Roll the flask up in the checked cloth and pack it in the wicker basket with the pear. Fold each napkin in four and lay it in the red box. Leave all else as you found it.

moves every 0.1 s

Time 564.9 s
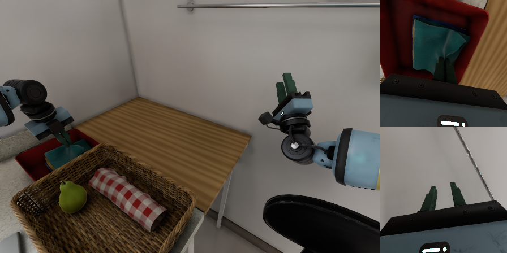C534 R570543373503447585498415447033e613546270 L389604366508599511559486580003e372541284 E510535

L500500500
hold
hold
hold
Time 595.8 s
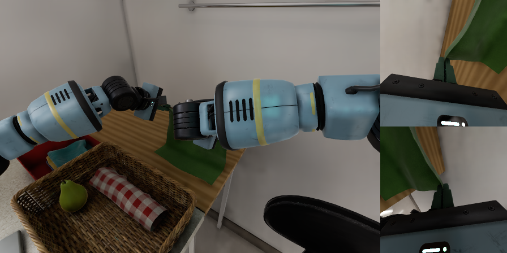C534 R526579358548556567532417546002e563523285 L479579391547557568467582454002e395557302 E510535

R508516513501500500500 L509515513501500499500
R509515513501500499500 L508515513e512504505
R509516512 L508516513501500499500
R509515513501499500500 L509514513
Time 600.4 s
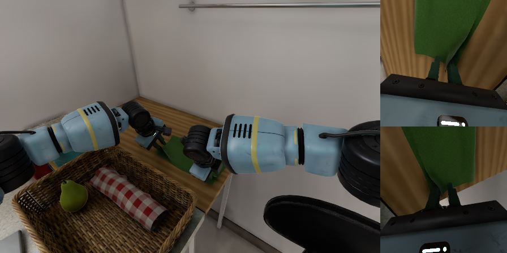C534 R518618346523592532553460575026e568545289 L470619381523592533447540425025e404563306 E510535

R498502498493500505510 L498502498493500505512
R497503495492500505500 L497503494492500506500
R495504492491500506500 L495503492491500506500
R493501491491500506500 L494501491491500506500
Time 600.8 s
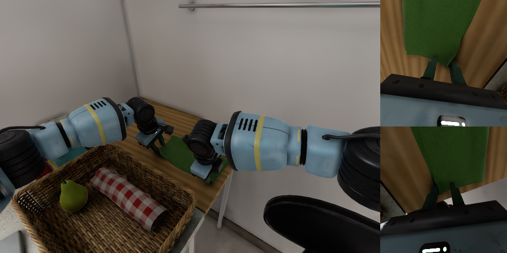C534 R516619344515597521556475579030e569548289 L468620378515597521444526421030e409561308 E510535

R494497492493500505500 L494498492493500505500
R495492493495500504500 L495492493495500504500
R497489494497500502500 L496489494497500502500
R498492497 L498492497
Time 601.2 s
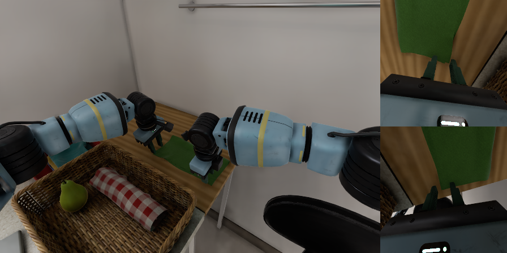C534 R514616341510598514557483581030e570548289 L466617375510598514443518420030e411559309 E510535

hold
R500500500
hold
hold
hold
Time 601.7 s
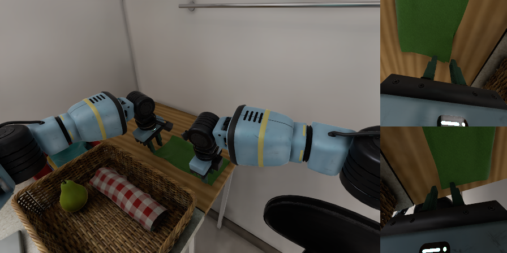C534 R514616341510598514557483581030e570547289 L466617375510598514443518420030e410559309 E510535

R502496500 L502493500499498501500
R504491500501500499504 L505486500499496501505
R507483499503499498500 L510476499499494501500
R510478497504499497508e510481497 L512471498498491501507
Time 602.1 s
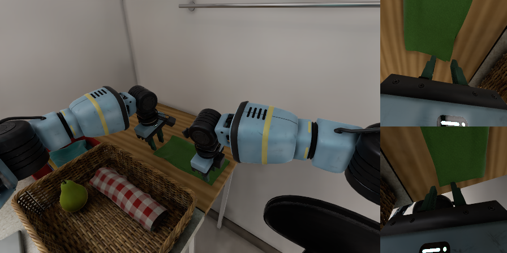C534 R515613341511598516556481580034e572545289 L468613375509599514447516417035e413556310 E510535

R513475497505499497500e512479496 L515476498498488501500
R514476497505498497503e514481495 L516488497498487501500
R515478496504498497500 L517495497498487501500
R516480495504498497503 L517497496498486501503
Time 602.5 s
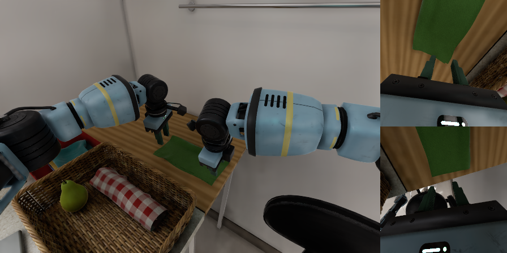C534 R522601339515596524553472580041e578536287 L475604374504599512464513407037e420552311 E510535

R518480495505498497500 L517497495498485500500e516494503
R519482494506498496504 L518498494498484500500
R520483493506498496500 L519498494498484500500
R521484492506497496503 L518499493498484500503
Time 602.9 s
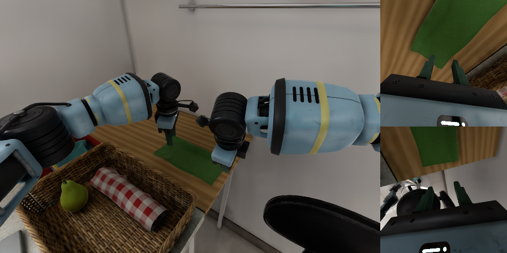C534 R530593336520592533548462579047e586530283 L483603372501600509488510401040e427551313 E510535

R523484492506496497500 L519498493499484500500
R524485491506496497504 L519499493499484500500
R525486490506497496500e523488485 L519499493499484500500
R525486491506497496503e522488484 L519500492499484500503
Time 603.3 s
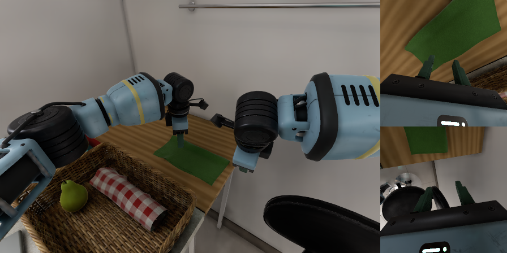C534 R540586332522588543542452577054e597525276 L491602368499600508512508401043e434551313 E510535

R524488491505497497500e524492483 L518500492499484500500
R525489490505497497503e523492482 L518500493499484499500
R525492490505497497500 L519502492499485499500
R524492491505497497500 L519503492499485500500
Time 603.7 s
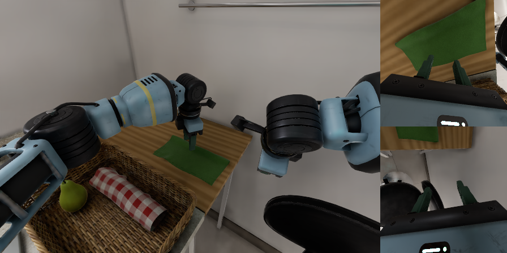C534 R551581327524583551535444575060e607522268 L500602364498600506536506407046e441551312 E510535

R525493491505497498500 L518504492499485500500
R525494491505497498505 L519506492499484499500e516500498
R525494491505498498500 L519507492500484499500
R525494492505498498500 L519507491500485500500
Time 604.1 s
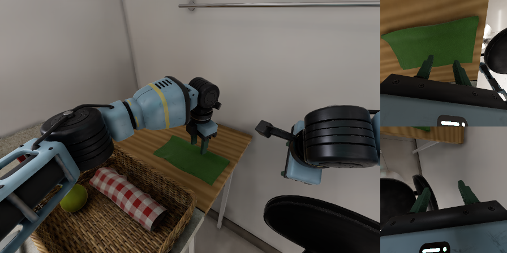C534 R562578323524577558530437571065e617522259 L508605361497600505557505418046e448551312 E510535

R526495492504498498500 L518509491499485500500
R527495491504498498504 L519509491499485499500
R526497491504498498500e520505473 L519509491499485499500
R523498492504498498500 L517509492500486499500
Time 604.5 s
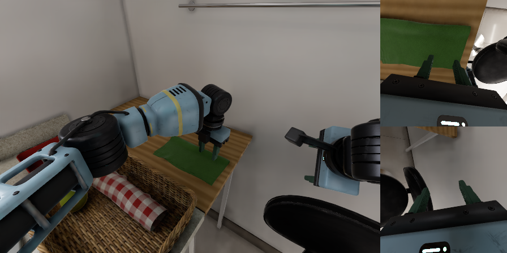C534 R574576319525573564526431568069e627525247 L516609357497600502575504434046e456554310 E510535

R517498494 L512507494500490500500
R511499496501499500500 L507505496500494500500
R505500499 L503502499500497500500
L501501500
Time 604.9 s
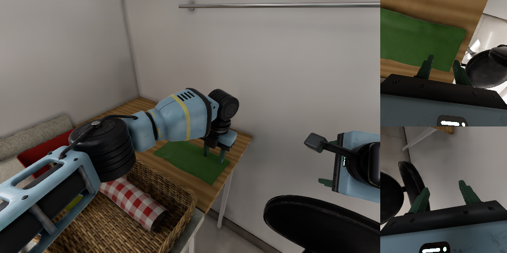C534 R579576318524571566524429567069e631527241 L520611355497600502582504443046e459555309 E510535

R500500500
hold
hold
L501502499
L503505498
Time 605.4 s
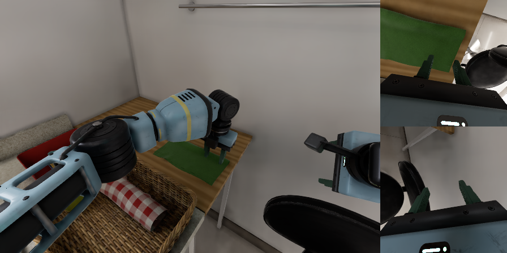C534 R579576318524571566524429567069e631527241 L520612355497600502582504442046e459555309 E510535

L505509497500501500500
L506512497500502500500
L506514497
L506514497500501500500
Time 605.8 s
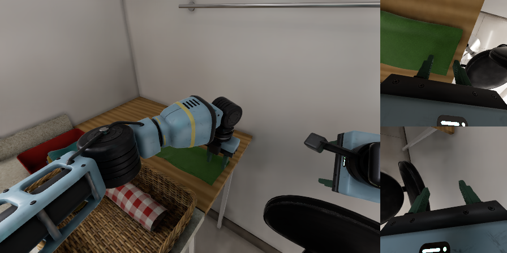C534 R579576318524571566524430567069e631527241 L523617353497600502581504441046e461558308 E510535

L505512497500501500500
L504511498500501500500
L502510499
L501509500
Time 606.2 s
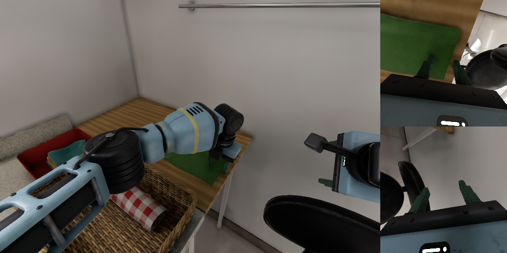C534 R579576318524571566524429567069e631527241 L524622353497600502580504440046e463561307 E510535

L500508500
L500507500
L500505500
L500502500500500500494
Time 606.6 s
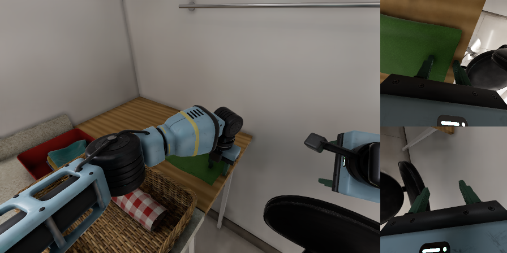C534 R579576318524571566524429567069e631527241 L524624353497600502580504440046e464562307 E510535

L499502501
L497502502500500500492
hold
L497502502500500500494
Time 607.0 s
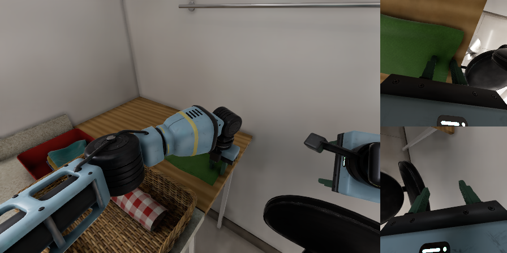C534 R579576318524571566524429567069e631527241 L524624353497600502580503440028e463562307 E510535

L496502502
L497502502500500500494
L497502503
L497502502500500500495
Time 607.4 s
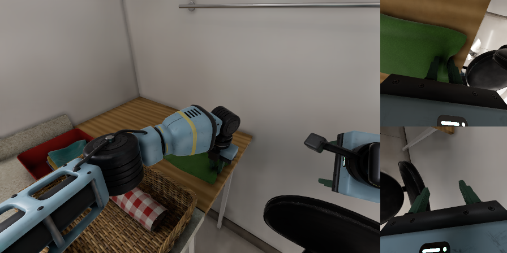C534 R579576318524571566524429567069e631527241 L523624354497600502580503440017e463562307 E510535

L497502502
L497503502500500500492
L496503503500500500492
L496503503
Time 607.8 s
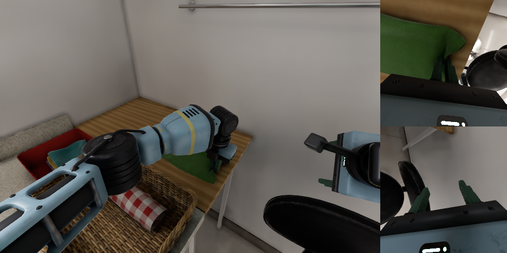C534 R579576318524571566524429567069e631527241 L522624355498600502580503440008e462562307 E510535

L496503503
hold
L499502501
hold
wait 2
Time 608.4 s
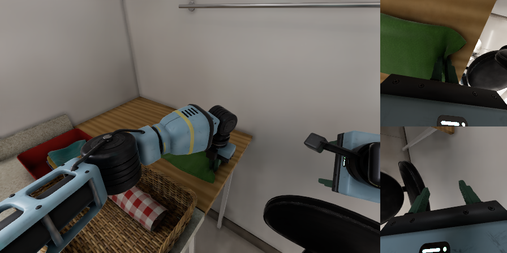C534 R579576318524571566524429567069e631527241 L521624355498600502580503440008e461562307 E510535

L498498501
L497493502500499500500
L495483504500498500495
L493476505500498500500e494484504
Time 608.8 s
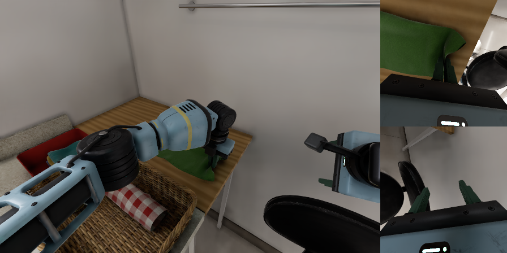C534 R579576318524571566524429567069e631527241 L520620356497600502581503441005e460561308 E510535

L492472506501498500500
L491471506501497500500
L490472507501497500500
L489472508502498500500
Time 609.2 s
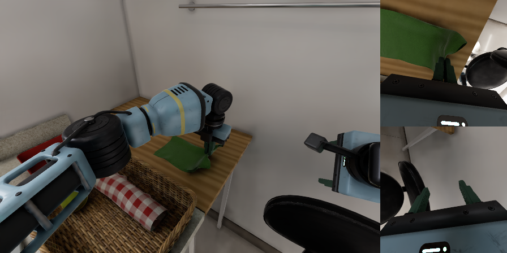C534 R579576318524571566524429567069e631527241 L516608359497600503583504444004e456553310 E510535

L489472507502498500500
L488472508503498500500
L488473508503498500500
L487474509502497500500
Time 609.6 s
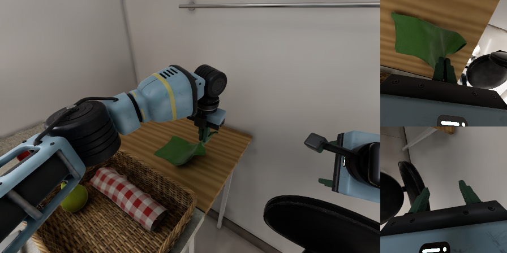C534 R579576318524571566524429567069e631527241 L510594363497600508585506448004e452547311 E510535

L486476509502496500500
L485477509502496499500e488485501
L483477509502495498500
L482477510503494498500
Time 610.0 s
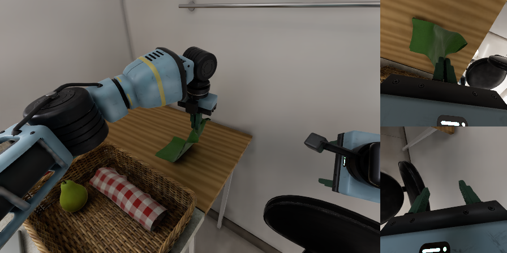C534 R579576318524571566524429567069e631527241 L503584367499599511589506454004e447541312 E510535

L480478510503492498500
L479479510503491498500
L478479510504490497500
L477480510504489497500
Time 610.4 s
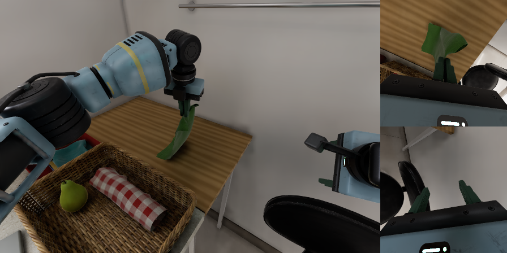C534 R579576318524571566524429567069e631527241 L494574372500599517594505467004e439537312 E510535

L476482510504489497500
L475483511504489497500
L475484511504489497500
L476486511504488496500e481493497
